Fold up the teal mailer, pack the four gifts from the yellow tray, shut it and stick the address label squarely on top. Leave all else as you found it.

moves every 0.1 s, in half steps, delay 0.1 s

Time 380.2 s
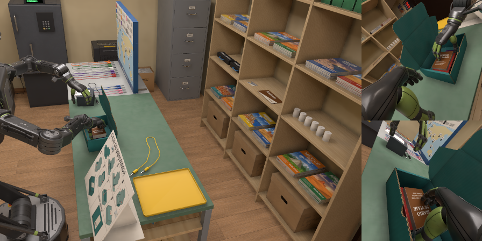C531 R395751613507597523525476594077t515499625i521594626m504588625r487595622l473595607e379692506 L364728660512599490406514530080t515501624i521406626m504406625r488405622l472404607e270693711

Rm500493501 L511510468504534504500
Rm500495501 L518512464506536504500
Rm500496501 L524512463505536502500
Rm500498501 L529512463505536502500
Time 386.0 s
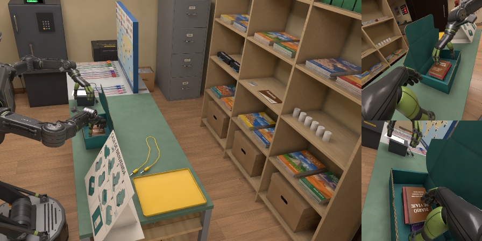C531 R395746612483598511528494596081t515499625i521594626m504594625r487595622l473595607e381686510 L365724667502593463406514532080t515501624i521406626m504405625r487406622l472404607e269692711

R499492498495500516500 L504494509483472506500
R499492498495500516500 L504492507483472506500
R500494496493500517500 L504498504485474505500
R500492496495500516500 L505496506487476504500
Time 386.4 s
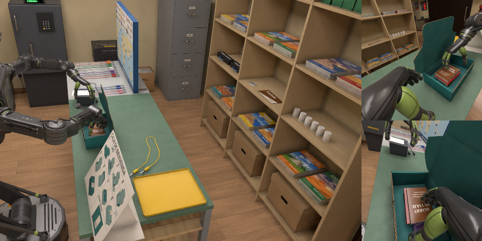C531 R395745612471595507528502596081t515499625i521594626m504594625r487595622l473595607e382685513 L367723669507588452401513508080t515501624i521406626m504405625r487406622l472404607e265691711

R501494497496500513500 L505496506487478504500
R501496497495500512500 L507496505487478504500
R501496497495500512500 L506496504487480504500
R499496498496500511500 L509496504487480504500
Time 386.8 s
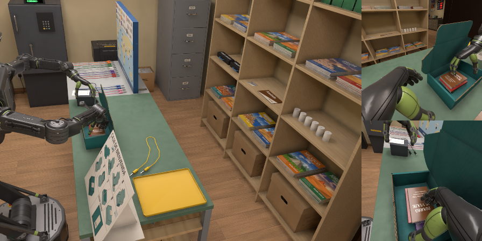C531 R395744611460591502528510596081t515499625i521594626m504594625r487595622l473595607e382686516 L369722670514582444401508488080t515501624i521406626m504405625r487406622l472404607e263690711

R498498496497500508500 L512496505486478503500
R498502496498500505500 L520496508483476502500
R498506496498500505500 L532496511479476504500
R499506498498500505500 L550500511477480503500
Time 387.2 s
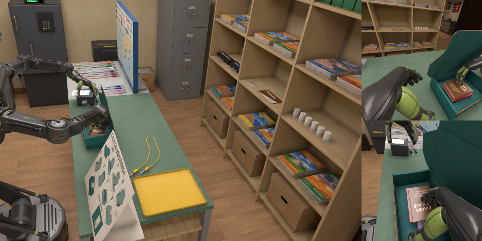C531 R394744611454589500527514595081t515499625i521594626m504594625r487595622l473595607e382687518 L373721672522575437404503471080t515501624i521406626m504405625r487406622l472404607e263691711

R501508497 L567504505479488497500
R498512496 L572514487484496495500
R498516496 L559526453e561524488
R497518495 L537530435
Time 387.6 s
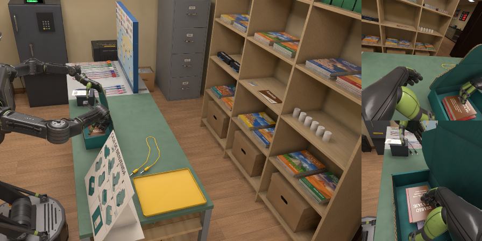C531 R395745611453588501527513595081t515499625i521594626m504594625r489593621l473595607e382688519 L387723671527564429407500464080t515501624i521406626m504405625r487406622l472404607e274697709

L515516454
R495516494r497504501
hold
Rr496504501
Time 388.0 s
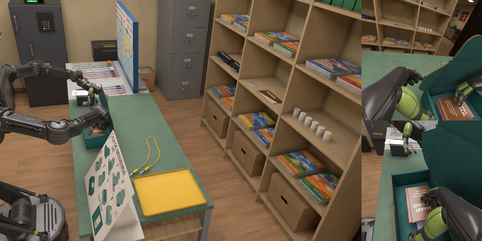C531 R395745611454589502527512595081t515499625i521594626m504595625r490593621l473595607e382688519 L390727663528565429407500464080t515501624i521406626m504405625r487406622l472404607e280699708

hold
Rr495505501
L486504494501500497500
R496518496r494506501 L464510487502500495500
Rr494506500 L454512478504500491500
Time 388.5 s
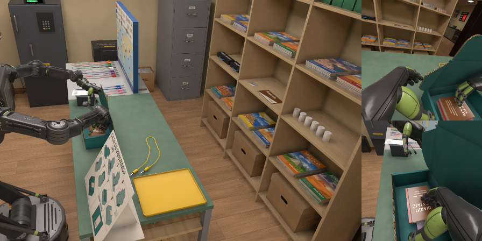C531 R395745611454589502527512596081t515499625i521594626m504595625r490593621l473595607e382688519 L389727663528565429407501464080t515501624i521406626m504405625r487406622l472404607e279699708

R495520494r493507500 L457512472509500491500
R495520494r493507500 L468512462515500490500
Rr493507500 L478508455521500489500
Rr493507500 L487502464516500492500i500504500
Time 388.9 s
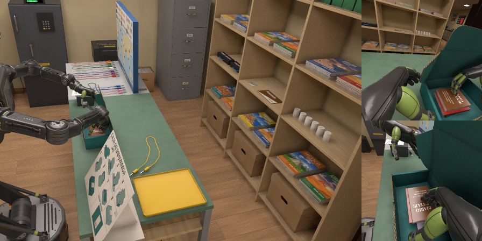C531 R395745611454589502527512596081t515499625i521594626m504595625r489593621l473595607e382688518 L381730659532567433407508463081t515501624i521403625m504405625r487406622l472404607e271699709

R497520495r492508500
L499498494502500499500i502506501
L500498496
Rr492509500 Li502506501
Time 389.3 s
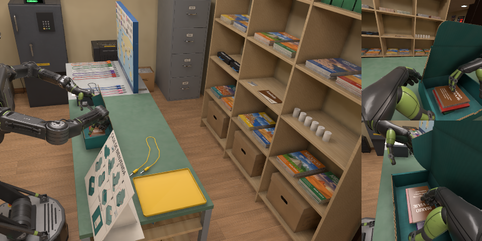C531 R395745611454589502527511596081t515499625i521594626m504595625r488593621l473595607e382688518 L379731655536571440408516464081t515501624i520403625m504405625r487406622l472404607e271701708

hold
Li501506501
Rr492510500
L500498491503502501500i501505501
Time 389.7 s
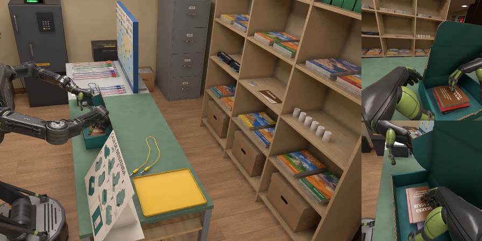C531 R395745611454589503527511596081t515499625i521594626m504595625r488593621l473595607e382688518 L379731654537571440408516463081t515501624i521405625m504405625r487406622l472404607e271701708

L502498472516500496500
Rr492511500 L507496456529496490500
Rr493511500 L515494450535494489500
L524492454538492492500e564532477
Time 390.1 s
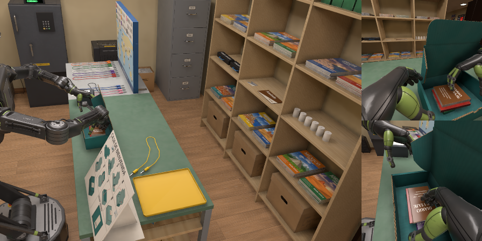C531 R395745611455589503527511596081t515499625i521594626m504595625r487594621l473595607e382688518 L380731650540576449410523464079t515501624i521407626m504405625r487406622l472404607e273705707

L531492460537490493500
Rr494510500 L536494464535488494500i502500500
L540498469535484494500
L543500474536482496500i502498499
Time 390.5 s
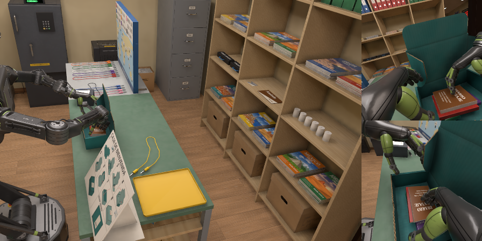C531 R395745611455589503528511596081t515499625i521594626m504595625r486596622l473595607e382688518 L386730643547584474414537464078t515501624i521410626m504405625r487406622l472404607e288712701

Rr496507500 L545500482533480499500i501497499
L538502488530480501500i501496499
Rr498499500 L509500491517492503500i500495500
Rr498496501 L476498496504506507500e493488513
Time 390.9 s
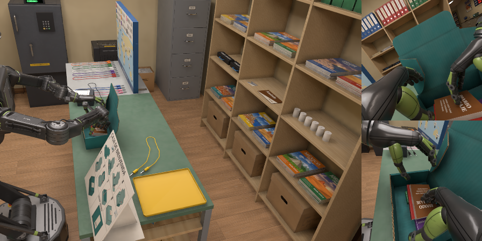C531 R396745611455589503528510595081t515499625i521594626m504596625r485605621l473595607e382688518 L395730640551586501420547462079t515501624i522409625m504405625r487406622l472404607e304716691

Rm500498501r499494501 L452496502496520511500i499496500e465476538
Rr499492502 L442494500493528513500e452470546
Rr500492502 L444492499495532516500
Rr499492502 L452490497497530517500i500501500
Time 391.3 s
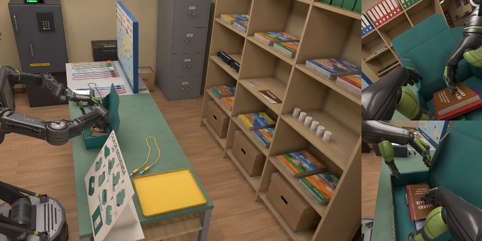C531 R396745611455589503528510596080t515499625i521594626m505593625r486603621l473595607e382689518 L386730639545589495414542472081t515501624i521404625m504406625r487406622l472404607e298713696

Rr499490502 L471494496499520512500
Rr498489502 L490496498
Rm500501500r498488502 Li500501500
Rr497488502
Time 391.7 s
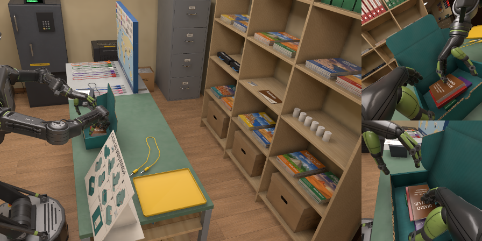C531 R396745612455589503528511596080t515499625i521594626m504594626r488600621l473595607e382689518 L379729639536592488407534485080t515501624i521405625m504406625r487406622l472404607e293707701

Rr497488502
Rr497488502
Rr497487502
Rr496488502
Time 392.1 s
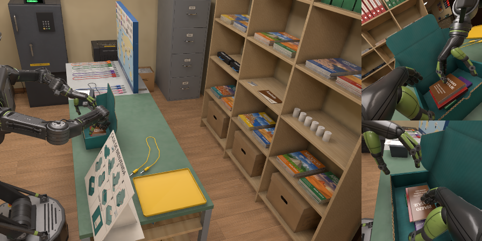C531 R396745612455589503527510596080t515499625i521594626m504594626r489597621l473595607e382689518 L379729639536593488407534485080t515501624i521406625m504406625r487406622l472404607e293707701

hold
hold
Rr496495502
Rr496497502
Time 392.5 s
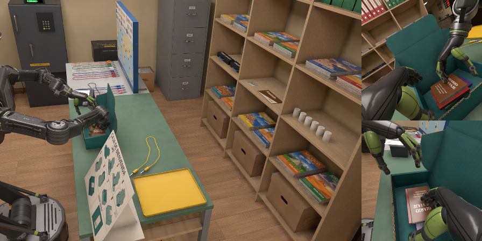C531 R395745612455589503527511596081t515499625i521594626m504594626r488590622l473595607e382689519 L379729639536592488407534485080t515501624i521406625m504406625r487406622l472404607e293707701

R493518490r496499502
R487500484493504499500r495500501
R479474477493510490500r495501501
R478456473496516482500e494442452 L493498490
R479448472499518476500r500503499 L483496479503500501500
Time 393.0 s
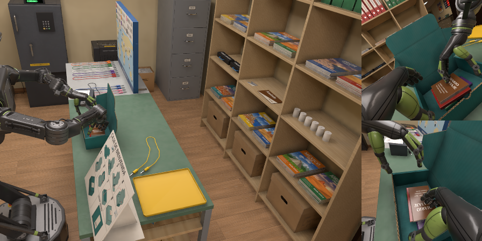C531 R394743609458591502531512594081t515499625i521594626m504594626r484590623l472595607e382686515 L380729639536593488407534485080t515501624i521406625m504406625r487406622l472404607e293708701

R483452466502520477500r503504499 L488500470506504508500
R489458461504522480500 L500504469510508515500
R497464450507524487500r502502499 L515506468512512523500
R505468437511526495500r501501499 L522506469513512527500
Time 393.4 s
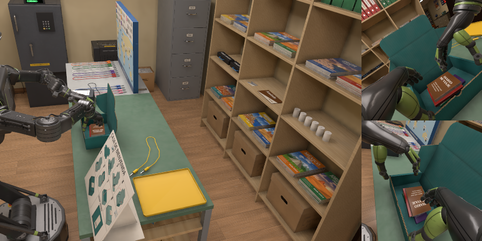C531 R391733603475596508546504589081t515499625i521594626m504594626r486594622l472595607e379674503 L378729634530595491405529489080t515501624i521406625m504406625r487406622l472404607e298707699

R511474428514528502500 L524506468516512528500
R517476422516530505500 L522508469515514530500
R522480424515530508500 L522508473509512531500
R527482433512532510500e455504442 L521508479504508531500
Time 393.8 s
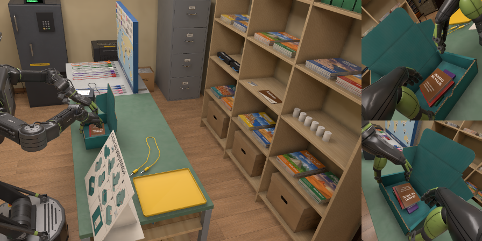C531 R394728588479595523564496577081t515499625i521594626m504594626r487595621l473595607e369674485 L382732627509600499400509500080t515501624i521406625m504406625r487406622l472404607e313703691

R533486445510532511500e464498460 L520510486500502531500
R539488454509532509500 L521512492493500530500
R544494462506532508500 L518516496489498532500
R548490471504532509500 L520510499489496532500
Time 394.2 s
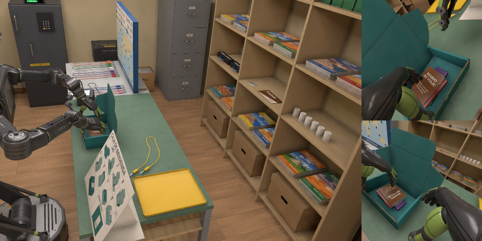C531 R401725577479592535579495561081t515499625i521594626m504594626r487595621l473595607e361675474 L386734624487599500401487503080t515501624i521406625m504406625r487406622l472404607e322700684

R553496480504528509500 L520514499487494533500
R556496492506524508500 L517516498487494529500
R567498513508516507500 L513516498489496523500
R574498532510510506500 L509518500492496520500
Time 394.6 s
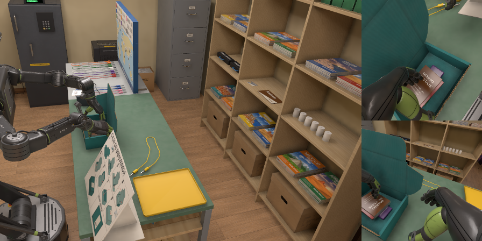C531 R414724572482588544592499540081t515499625i521594626m504594626r487595621l473595607e361675475 L390737622461591489408461503080t515501624i521406625m504406625r487406622l472404607e328700677

R557506543514504506500 L505520502496498513500
R529514546521502507500e526514534 L501520502
R499524543527500509500 L496512500
R479528539530500510500 Lr500497500
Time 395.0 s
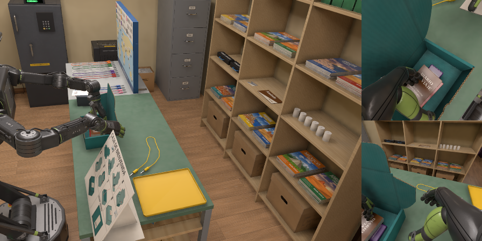C531 R426726580478581554593501536081t515499625i521594626m504594626r487595621l473595607e369678483 L392741622452586485412452503079t515501624i521406625m504407625r487408622l472404607e330701673

R482522527521502507500
R493508513511502504500 Lm501497501r500496500
R497498504503500501500
Lr500495500
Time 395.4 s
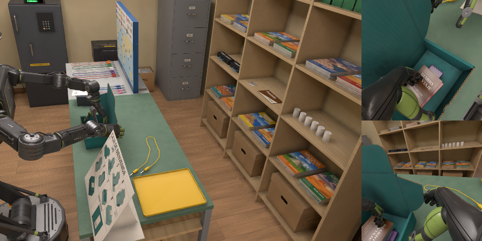C531 R424730586475571566593500536081t515499625i521594626m504594626r487595621l473595607e369682484 L392741622453587486412453503079t515501624i521406625m504407625r487408622l472404607e330701673

Lm500496501
R496498502 Lr500494499
hold
R496500500502500499500 L494510501m500496501r499494499
R493500499504500500500 L494512501r499494500
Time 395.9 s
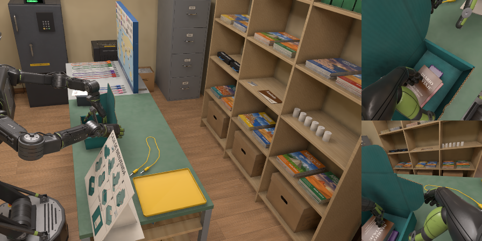C531 R424730586475571566593500536081t515499625i521594626m504594626r487595621l473595607e369682484 L392741622453587486412453503079t515501624i521406625m504407625r488406621l472404607e330701673

R487500496505500502500 L494514501m500495501
R483502493508500503500 L494516501
R478502491509500500500 L494518501r499493500
R466504490508500498500 Lm500493500
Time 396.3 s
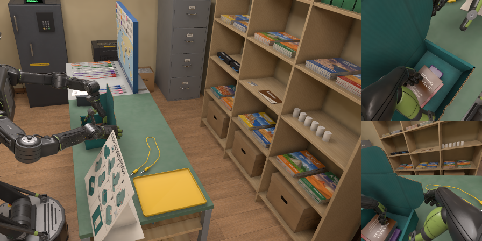C531 R421730585474567570593499536081t515499625i521595625m504594626r487595621l473595607e367684482 L392741622454588486411454503079t515501624i521406625m504408625r488407621l472404607e330701673

R458506487506500495500 Lr499492500
R453510492502500490500 Lm500492500r499491499
R453510501498500487500i499498500 Lm500491500r499490499
R458506510496500487500i499496501
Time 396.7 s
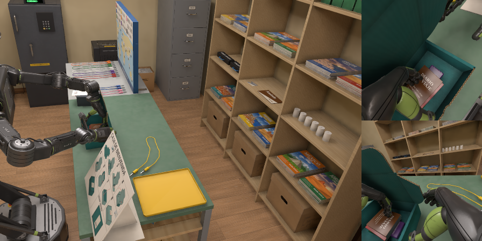C531 R413732582478566572593493535082t515499625i521598625m504594626r487595621l473595607e363684477 L392741622454588486411454503079t515501624i521406625m504408625r488407621l472404607e330701673

R464504518493498486500i500494501 Lm501490500r499490499
R471502519493500486500i501493501 Lr499489499
hold
Ri501495501 Lm501489500
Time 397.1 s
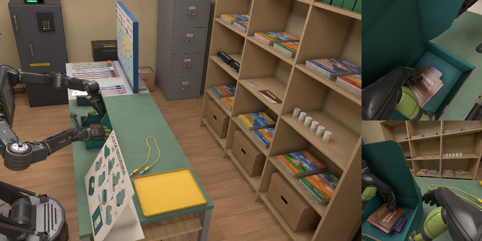C531 R406733584485571569592485535081t515499625i520595625m504594626r487595621l473595607e361687475 L392741622454588486411454503079t515501624i521406625m504408625r488407621l472404607e330701673

Lr498489499
R497498504i502496501 Lr498488499
Ri502496500 Lm501488500
R491498509497500495500
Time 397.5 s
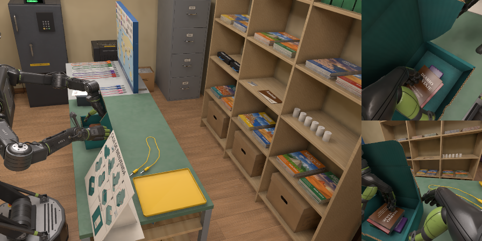C531 R407733585485571569592485535080t515499625i520594626m504594626r487595621l473595607e361688475 L392741622454588486411454503079t515501624i521406625m504407625r488407621l472404607e330701673

R479498526489500483500 Lr498487499
R471496541484502472500 Lm500488500
R477492547479506468500i502498501
R487490549479510468500e533524544
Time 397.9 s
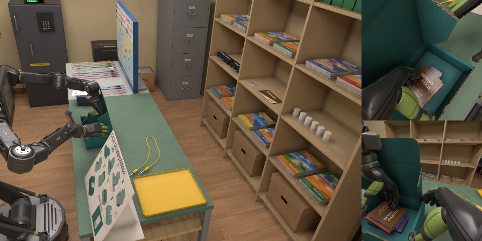C531 R404733588494577564591477536079t515499625i520592625m504594626r487595621l473595607e362692477 L392741622454588486411454503080t515501624i521406625m504406625r487406622l472404607e330701673

R496492551479512470500i502500500e540522558
R505494551479514470500i502501500 Lr499487499
R510496551478516473500
R513498549479518475500i501503500
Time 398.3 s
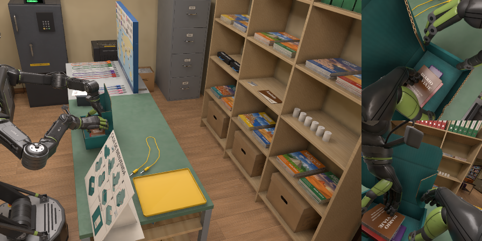C531 R403732597518584551587462532079t515499625i521591626m504594626r487595621l473595607e369697488 L392741622454588486411454503080t515501624i521406625m504405625r487406622l472404607e330701673

R521500546477520476500
R520502535479518481500i500503500 Lm500490500r499487498
R502500513486506494500i500503499
R483498488493492504500i500503499
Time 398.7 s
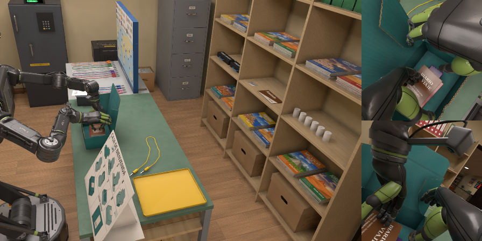C531 R407732606539586533584452527080t515499625i521593626m504594626r487595621l473595607e376702505 L392741622455588486411454503080t515501624i521406625m505405625r488406622l472404607e330701673

R467496470496480511500i500503499e488472450 Lm499490501
R461492462494472514500
R460488464490468516500
R467488474491472513500 Lm499490500
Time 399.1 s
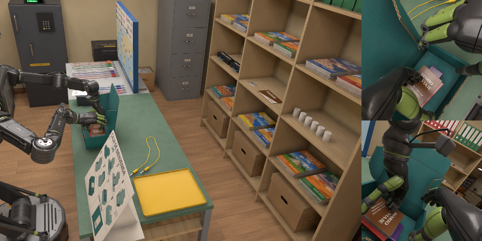C531 R401731600529589534582459539081t515499625i521595625m504594626r487595621l473595607e374697497 L392741622455588486411454503080t515501624i521406625m504405626r487405622l472404607e330701673

R483492488495484507500i500499501
R495498498 Lr499488497
R501500502498498501500 Lm500491500
R501500502i500499500
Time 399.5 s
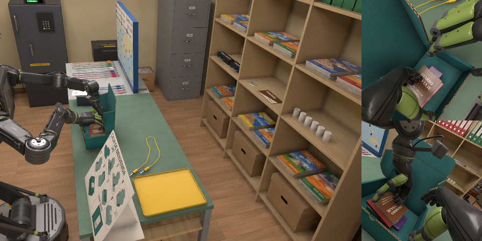C531 R396730596519592533578465552081t515499625i521595626m504594626r487595621l473595607e372692491 L392741622455588486411455503080t515501624i521406625m504405626r487404621l472404607e330701673

hold
Lr499490499
Rm500500499
R502502504 Lr499491499
R503502505
hold
